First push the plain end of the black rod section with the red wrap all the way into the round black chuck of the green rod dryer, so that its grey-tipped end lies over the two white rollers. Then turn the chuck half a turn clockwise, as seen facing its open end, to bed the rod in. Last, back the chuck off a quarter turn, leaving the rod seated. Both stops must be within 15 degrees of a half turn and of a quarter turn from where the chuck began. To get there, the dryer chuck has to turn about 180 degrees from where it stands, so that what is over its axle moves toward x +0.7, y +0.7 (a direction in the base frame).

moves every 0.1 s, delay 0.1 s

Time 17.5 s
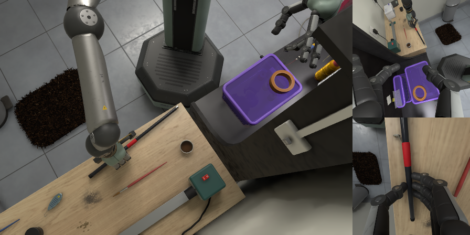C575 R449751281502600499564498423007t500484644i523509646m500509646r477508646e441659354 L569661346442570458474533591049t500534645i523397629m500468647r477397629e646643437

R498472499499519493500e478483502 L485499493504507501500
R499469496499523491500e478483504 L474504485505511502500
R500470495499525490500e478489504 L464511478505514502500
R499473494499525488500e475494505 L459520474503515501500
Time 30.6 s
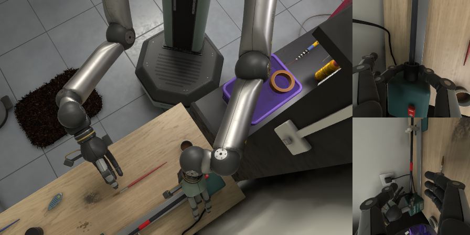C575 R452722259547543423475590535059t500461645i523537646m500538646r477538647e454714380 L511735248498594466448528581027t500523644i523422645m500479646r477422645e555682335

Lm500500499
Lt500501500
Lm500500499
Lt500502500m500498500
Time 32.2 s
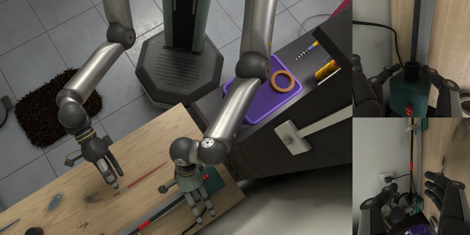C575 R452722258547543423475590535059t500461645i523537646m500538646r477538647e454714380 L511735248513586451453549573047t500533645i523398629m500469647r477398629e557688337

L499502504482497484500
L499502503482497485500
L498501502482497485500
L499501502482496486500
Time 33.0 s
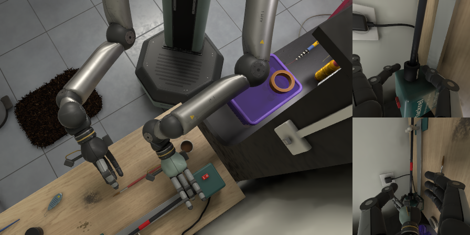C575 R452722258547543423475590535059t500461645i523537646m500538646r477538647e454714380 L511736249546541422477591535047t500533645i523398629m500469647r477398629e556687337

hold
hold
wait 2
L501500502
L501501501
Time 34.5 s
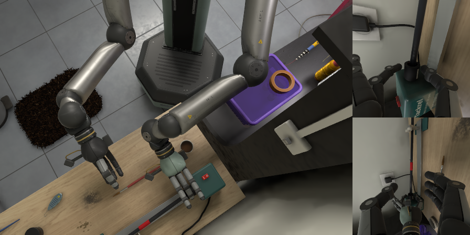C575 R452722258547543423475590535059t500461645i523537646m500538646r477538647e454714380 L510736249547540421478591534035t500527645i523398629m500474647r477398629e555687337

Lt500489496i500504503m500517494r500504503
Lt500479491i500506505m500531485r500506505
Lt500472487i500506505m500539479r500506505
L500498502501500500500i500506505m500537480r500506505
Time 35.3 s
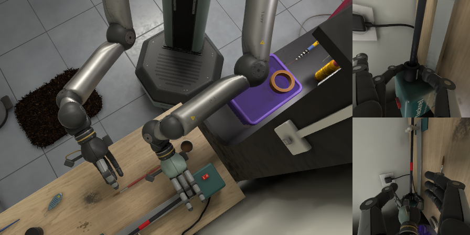C575 R452722258547543423475590535059t500461645i523537646m500538646r477538647e454714380 L510736249545548424474588540027t500524644i523408638m500479645r477408638e556688337

L501495500521499513500i500507504r500507504
L502496500521499514500i500507504r500507504
L502496500521500514500
L502496500521500514500i500505502r500505502
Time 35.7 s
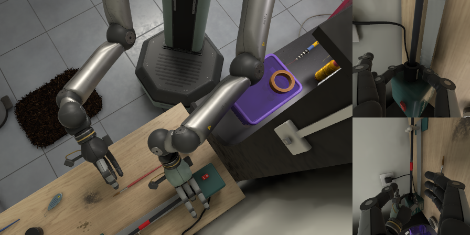C575 R452722258547543423475590535059t500461645i523537646m500538646r477538647e454714380 L511736249531579446457562566027t500523644i523418643m500479645r477418643e551689338

L502497500521499514500
L502497500520500513500
L501497501516500510500
L501498502511500507500t500479492i500501500m500531486r500501500
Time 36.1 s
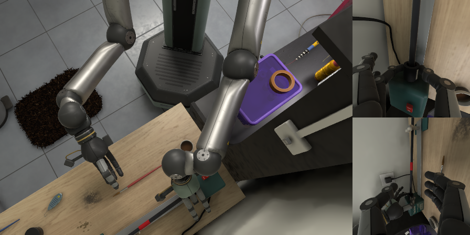C575 R452722258547543423475590535059t500461645i523537646m500538646r477538647e454714380 L511735248515595471449532580027t500523644i523422645m500479645r477422645e545678334

L500498503505500504500t500493498i500500501m500512497r500500501
Lt500501500i500499500m500501500r500499500
Lm500501499
L501499502t500502500m500501499
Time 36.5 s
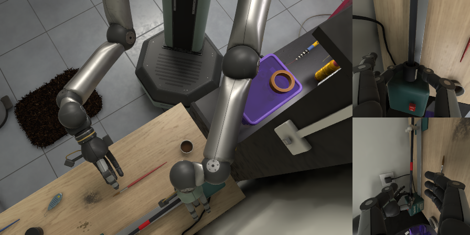C575 R452722258547543423475590535059t500461645i523537646m500538646r477538647e454714380 L511735248508598481447521582030t500523644i523421645m500476647r477421645e544671333

Lt500502500
Lt500504500m500500499
Lt500507500i500492496m500495499r500492496
Li500486492m500494500r500486492
Lt500504501i500486492r500486492
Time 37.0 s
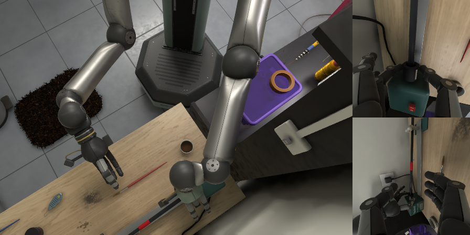C575 R452722258547543423475590535059t500461645i523537646m500538646r477538647e454714380 L511735248508598480447521582036t500528644i523419644m500474646r477419644e544671333

Li500487491r500487491
Li500490492r500490492
Li500493494r500493494
Li500495496r500495496
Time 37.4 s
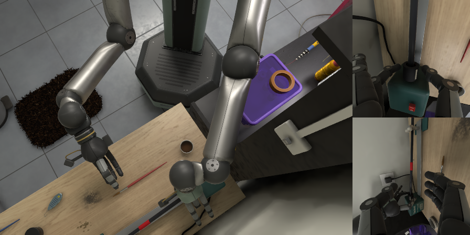C575 R452722258547543423475590535059t500461645i523537646m500538646r477538647e454714380 L511735248509598480447521582045t500532645i523403634m500470646r477403634e544671333

hold
hold
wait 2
L501498503
hold
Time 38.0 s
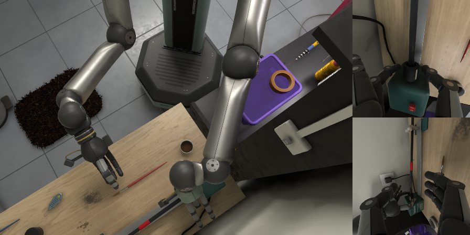C575 R452722258547543423475590535059t500461645i523537646m500538646r477538647e454714380 L511735248509598480447521582045t500532645i523398630m500470646r477398630e544671333

L501498503
hold
hold
L501499503496500497500
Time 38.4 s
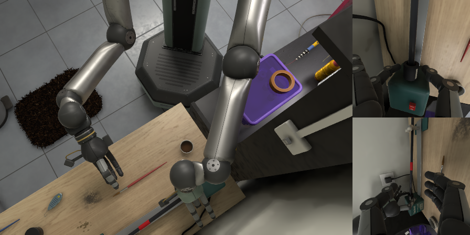C575 R452722258547543423475590535059t500461645i523537646m500538646r477538647e454714380 L511735248509598480447521582045t500532645i523398630m500470646r477398630e544671333

L501499503490500494500
L500500504484500490500
L499500504479500486500
L498500504477500485500
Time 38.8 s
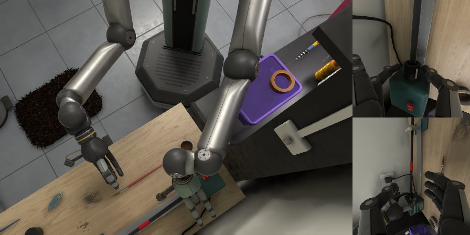C575 R452722258547543423475590535059t500461645i523537646m500538646r477538647e454714380 L512735248520591463450542576045t500532645i523398630m500469646r477398630e547681335

L498500505476500484500i500500499
L498501505476500484500
L498501504477501485500i500499499
L499501503482501488500
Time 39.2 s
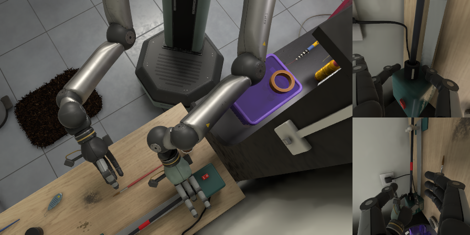C575 R452722258547543423475590535059t500461645i523537646m500538646r477538647e454714380 L511735249539565435465576555045t500532645i523401632m500469646r477398630e554691339

L500501502488500493500t500498500m500501501
L500500501494500496500t500494500m500504501
Lt500491500m500508500
L500498501m500510500
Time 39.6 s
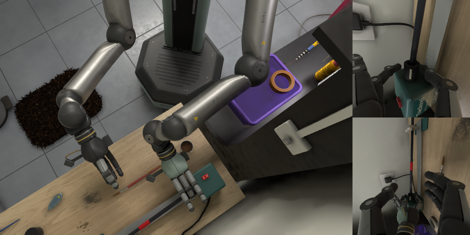C575 R452722258547543423475590535059t500461645i523537646m500538646r477538647e454714380 L511736250544550426473587542040t500529645i523399631m500471647r477398630e556689337

Lt500494500m500506500
Lt500500499m500505500
Lt500493498i500499499m500509497
Lt500481493i500501501m500525489r500503502
Lt500471487i500504504m500538479r500506505
Lt500469486i500507505m500540477r500506505
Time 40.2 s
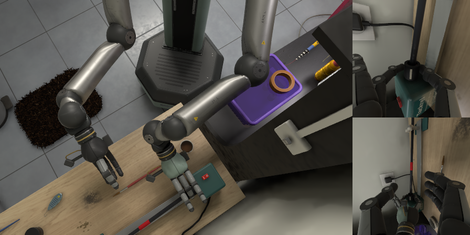C575 R452722258547543423475590535059t500461645i523537646m500538646r477538647e454714380 L511736249544550426473586542029t500525645i523400631m500479646r477399631e556689337

Li500507506r500506505
Li500507505r500506505
Li500507504r500507505
Li500506504
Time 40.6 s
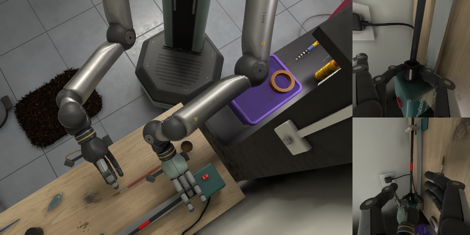C575 R452722258547543423475590535059t500461645i523537646m500538646r477538647e454714380 L511736249544550426473586543027t500524645i523408637m500479646r477406636e556689337

Li500506504
Li500507504r500503502
Li500503502r500503502
hold
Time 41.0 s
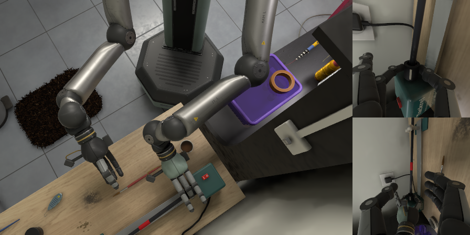C575 R452722258547543423475590535059t500461645i523537646m500538646r477538647e454714380 L511736249544550426473586543027t500524645i523416643m500479646r477411640e556689337

L499497501i500501500
Li500500499
hold
Li500503501
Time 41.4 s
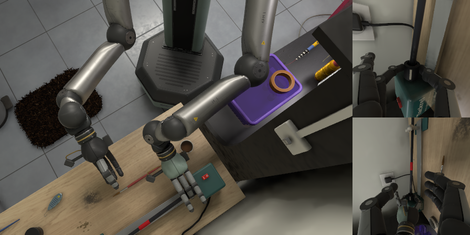C575 R452722258547543423475590535059t500461645i523537646m500538646r477538647e454714380 L511736249544550426473586543027t500524645i523418643m500479646r477414642e556689337

Li500505502
L499497501501500502500
L500496501504500504500e496497500
L500496501510500506500e494499500
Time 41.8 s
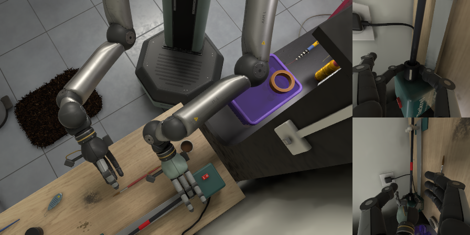C575 R452722258547543423475590535059t500461645i523537646m500538646r477538647e454714380 L511736249544551426472586543027t500524645i523421644m500480646r477414642e556689337

L500495500515500509500
L500495500517500512500
L500495500518500512500
L501496500519500512500
